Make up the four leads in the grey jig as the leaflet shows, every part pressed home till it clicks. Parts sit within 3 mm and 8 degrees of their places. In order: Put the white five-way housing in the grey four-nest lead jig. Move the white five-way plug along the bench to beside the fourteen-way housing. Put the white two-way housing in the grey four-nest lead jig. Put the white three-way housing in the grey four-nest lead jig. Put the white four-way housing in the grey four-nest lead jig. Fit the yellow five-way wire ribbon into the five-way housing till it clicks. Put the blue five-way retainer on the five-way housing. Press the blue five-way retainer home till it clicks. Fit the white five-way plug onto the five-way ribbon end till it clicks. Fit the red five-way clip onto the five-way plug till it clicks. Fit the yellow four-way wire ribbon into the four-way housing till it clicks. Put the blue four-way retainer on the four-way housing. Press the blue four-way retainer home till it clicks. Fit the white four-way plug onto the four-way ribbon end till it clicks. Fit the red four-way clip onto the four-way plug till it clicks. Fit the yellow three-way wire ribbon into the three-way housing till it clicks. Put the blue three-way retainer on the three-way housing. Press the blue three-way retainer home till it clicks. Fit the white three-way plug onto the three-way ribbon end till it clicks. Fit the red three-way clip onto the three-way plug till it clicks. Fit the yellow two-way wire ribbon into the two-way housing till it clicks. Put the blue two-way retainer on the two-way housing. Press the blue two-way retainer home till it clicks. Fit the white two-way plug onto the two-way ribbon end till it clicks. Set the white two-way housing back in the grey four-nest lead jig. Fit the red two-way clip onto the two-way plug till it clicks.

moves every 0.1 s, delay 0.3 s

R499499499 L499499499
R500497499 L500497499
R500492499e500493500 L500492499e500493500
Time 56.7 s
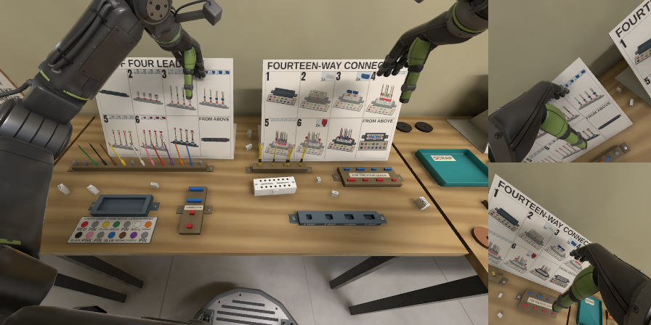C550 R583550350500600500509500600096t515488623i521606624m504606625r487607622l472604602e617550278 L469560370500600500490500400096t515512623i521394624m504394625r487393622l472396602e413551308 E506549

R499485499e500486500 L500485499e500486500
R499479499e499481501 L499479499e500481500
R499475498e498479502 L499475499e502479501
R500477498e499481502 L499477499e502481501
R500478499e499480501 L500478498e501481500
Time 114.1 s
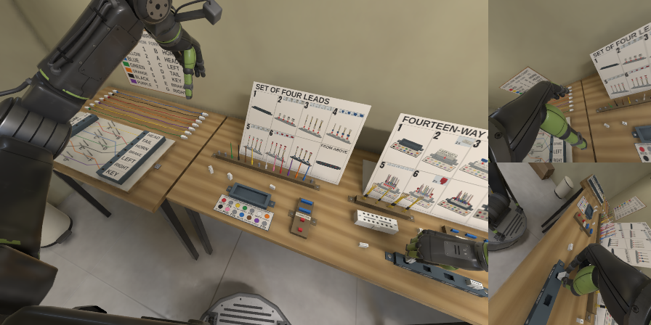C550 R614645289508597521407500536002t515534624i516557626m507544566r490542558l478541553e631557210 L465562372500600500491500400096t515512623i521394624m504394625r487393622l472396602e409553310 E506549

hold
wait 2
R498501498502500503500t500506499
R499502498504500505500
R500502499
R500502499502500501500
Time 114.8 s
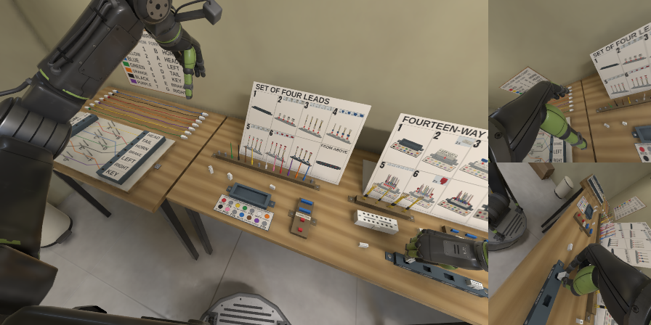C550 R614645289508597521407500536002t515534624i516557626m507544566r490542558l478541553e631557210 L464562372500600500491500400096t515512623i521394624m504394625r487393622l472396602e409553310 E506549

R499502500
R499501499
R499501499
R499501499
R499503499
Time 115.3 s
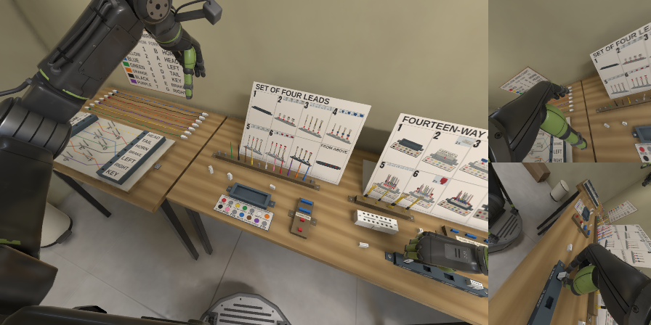C550 R614647290504597525407494536002t515533625i516557626m507544566r490542558l478541553e631557211 L464562372500600500491500400096t515512623i521394624m504394625r487393622l472396602e409553310 E506549

R499505499
R499505499
R499503500
hold
R500501499
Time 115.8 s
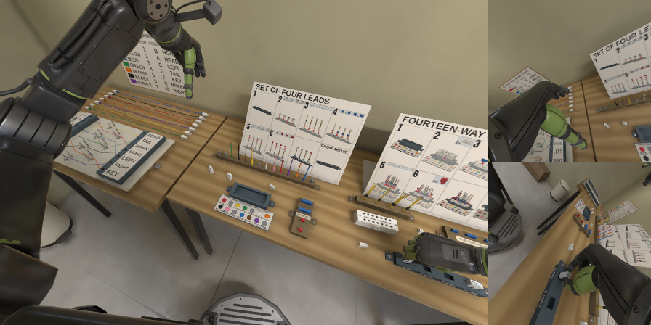C548 R614647290504597525408494538002t515533625i516557626m507544566r490542558l478541553e630556212 L466561375500600500489500401096t515512623i521394624m504394625r487393622l472396602e409552313 E506549

hold
hold
hold
hold
hold
R499496499
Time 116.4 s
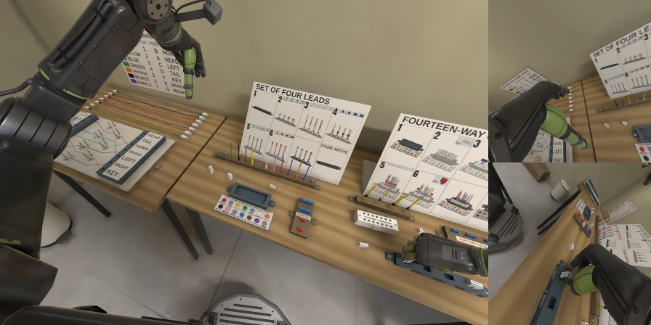C548 R614648290504597525408494538002t515533625i516557626m507544566r490542558l478541553e630556212 L466561375500600500489500401096t515512623i521394624m504394625r487393622l472396602e409552313 E506549

R499492499
R499490499
R499490499
hold
R499497500
hold
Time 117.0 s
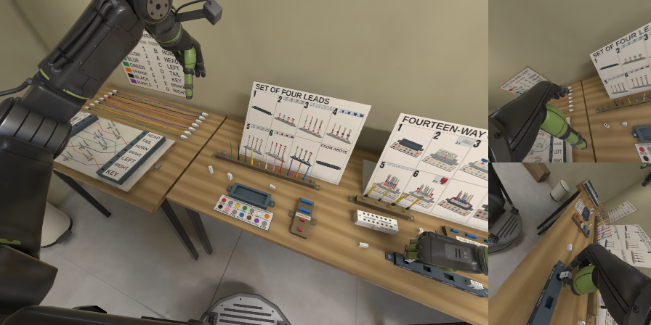C550 R614646289504597525407494536002t515533625i516557626m507544566r490542558l478541553e631557211 L465562372500600500491500400096t515512623i521394624m504394625r487393622l472396602e409553310 E506549

hold
Rt502506498
hold
hold
hold
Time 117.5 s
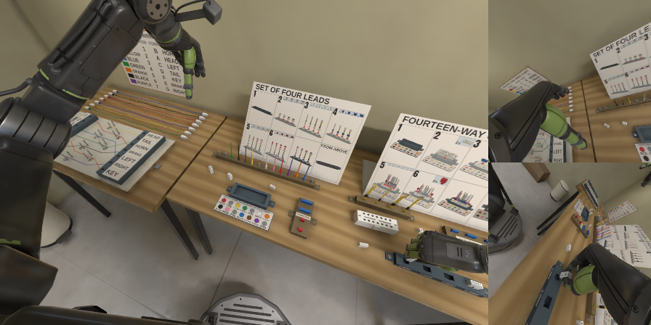C550 R614645290504597525407494536002t515533625i516557626m507544566r490542558l478541553e630557210 L464562372500600500491500400096t515512623i521394624m504394625r487393622l472396602e409553310 E506549

hold
hold
R498503498499500497500
R498507498499500495500
R498506499
R499504499
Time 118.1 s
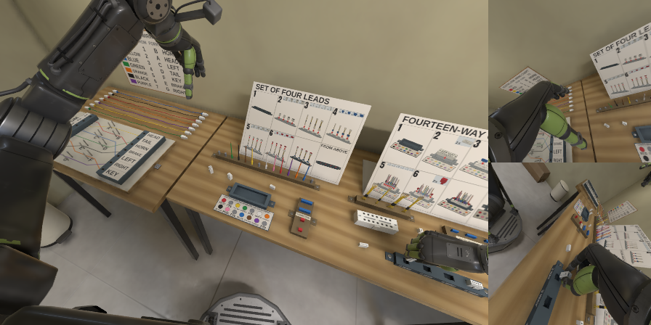C550 R614645289504597525407495536002t516533624i516557626m507544566r490542558l478541553e631557210 L465562372500600500491500400096t515512623i521394624m504394625r487393622l472396602e409553310 E506549

R500502498
R500501499
hold
R498500500
R498501499
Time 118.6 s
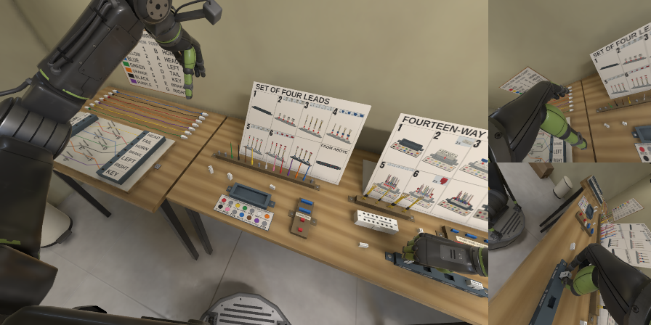C550 R614648289508597524407498536002t516533624i516557626m507544566r490542558l478541553e631557211 L465562372500600500491500400096t515512623i521394624m504394625r487393622l472396602e409553310 E506549

R499501499
hold
hold
hold
hold
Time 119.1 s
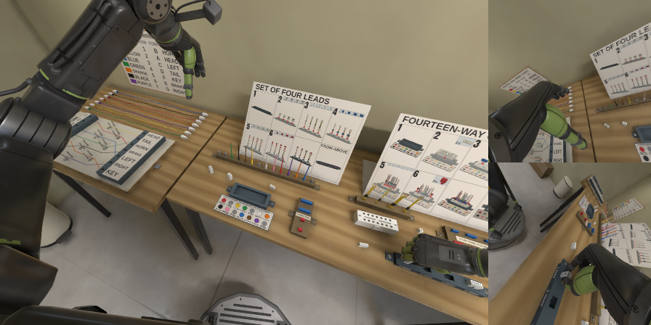C550 R614650289508597524407498536002t516533624i516557626m507544566r490542558l478541553e631557212 L465562372500600500491500400096t515512623i521394624m504394625r487393622l472396602e409553310 E506549

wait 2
R499497499t500503499i500497499
Rt500501500i500499500
Rt500498500i500502500
R499498499t500496500i500504500
R499497500
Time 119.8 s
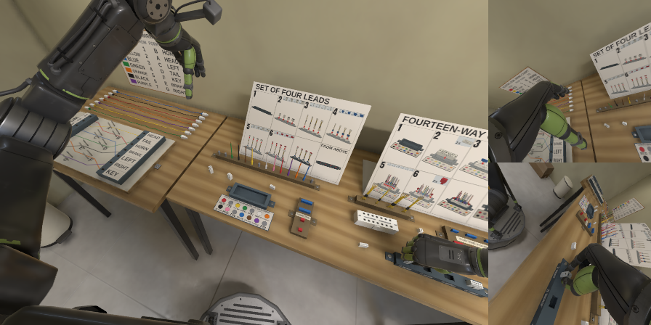C550 R614649289508597524407498536002t516533624i516557626m507544566r490542558l478541553e631557212 L464562372500600500491500400096t515512623i521394624m504394625r487393622l472396602e409553310 E506549

R499496500t500499500i499504500m500500501r500500501l500500501
R499496499t500502500m500500502r500500502l501498503
R499496499t500502500
Rm500500502r500500502l500500502
Rm500500502r500500502l500500502
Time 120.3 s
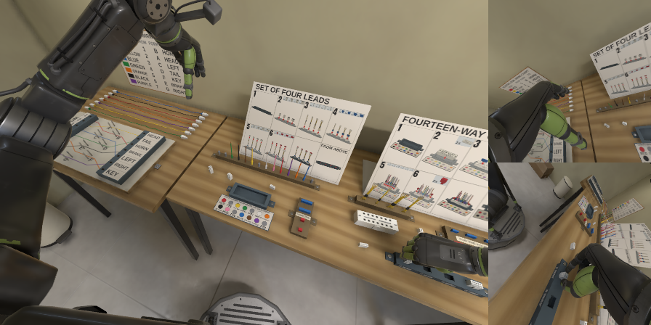C550 R614648289508597524407498536008t515529624i516561626m507544566r490542558l478541553e631557212 L464562372500600500491500400096t515512623i521394624m504394625r487393622l472396602e409553310 E506549

hold
Rm499500502r500500502l500500502
R499498499t500498500i500501500m499500502r500500502
Rm500500502r500500502l501500502
Rm500500502l501500501
Rm500500502r500499501l501500501
Rm500500502r500499501
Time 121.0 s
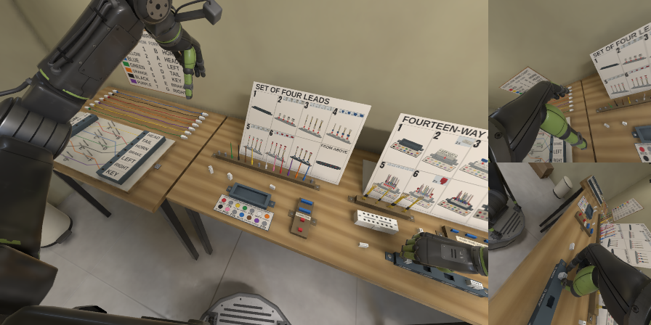C550 R614648289508597524407498536009t515530624i515564626m506544571r490542564l478539559e631557211 L464562372500600500491500400096t515512623i521394624m504394625r487393622l472396602e409553310 E506549

hold
Rr500499501
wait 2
Lm500501500
Li498500500m500515500r500508501l500501501
Li496500500m500547485r500538496l502520507
Li495500500m501555465r502563471l505552498
Lm502540454r502552451l507562471
Li498500500m502516465r502525452l505540452
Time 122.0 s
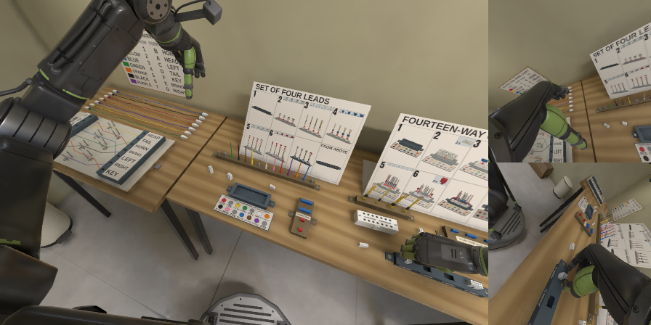C550 R614648289508597524407498536009t515529624i515564626m506544574r490540566l479540559e631557211 L465562372500600500491500400092t515512623i519394624m504416623r487408623l472401605e409553310 E506549

Lr501504474l502512464
Ll500499483
Lr500500498
R499494499t500496500i500504499 L499503499500502500500t500489501i500511501r500500498l500500497
R499484499 L499510499500507500500
